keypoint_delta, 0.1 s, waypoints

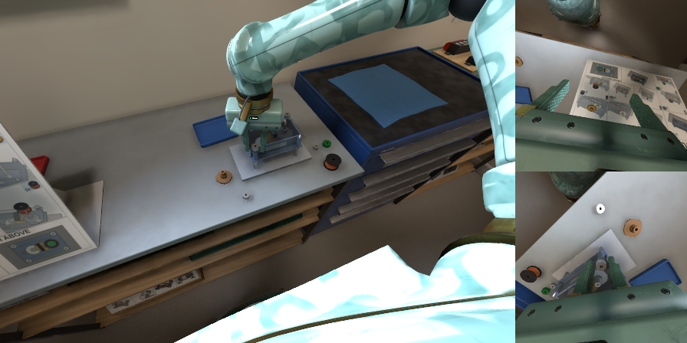R -6 355 323, 0 100 0, -100 0 5, 26. L -422 173 88, 1 100 0, -94 1 -35, 110. Base. Head -21 55. Camera 1279, 0 82 57, 100 0 0

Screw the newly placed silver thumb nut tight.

R500500500496500500505501499 L500500500499498498498501500 B500500500
